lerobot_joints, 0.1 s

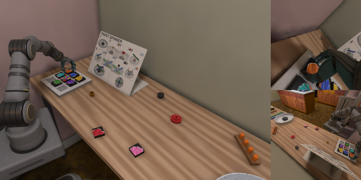R joints -63 43 0 76 -40 44 73, 378 469 873, -2 -5 -100, 97 26 -3, 43, tips 12 11 104, 17 67 105, 3 68 105. Torso joints 498. Base. Camera 139 -712 1556, 44 67 -60, 85 -53 2
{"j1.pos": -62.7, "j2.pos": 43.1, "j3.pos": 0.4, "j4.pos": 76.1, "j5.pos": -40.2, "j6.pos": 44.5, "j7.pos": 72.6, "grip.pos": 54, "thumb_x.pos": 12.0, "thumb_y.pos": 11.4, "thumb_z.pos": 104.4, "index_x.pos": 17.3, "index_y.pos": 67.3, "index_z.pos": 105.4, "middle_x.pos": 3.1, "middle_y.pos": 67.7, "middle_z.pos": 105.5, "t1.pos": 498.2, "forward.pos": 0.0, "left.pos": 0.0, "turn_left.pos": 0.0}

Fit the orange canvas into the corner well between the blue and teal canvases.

{"j1.pos": -64.1, "j2.pos": 41.3, "j3.pos": -1.7, "j4.pos": 80.5, "j5.pos": -42.5, "j6.pos": 39.7, "j7.pos": 77.3, "grip.pos": 36, "thumb_x.pos": 12.8, "thumb_y.pos": 27.3, "thumb_z.pos": 101.8, "index_x.pos": 17.8, "index_y.pos": 56.9, "index_z.pos": 104.3, "middle_x.pos": 3.3, "middle_y.pos": 61.4, "middle_z.pos": 104.4, "t1.pos": 498.2, "forward.pos": 0.0, "left.pos": 0.0, "turn_left.pos": 0.0}
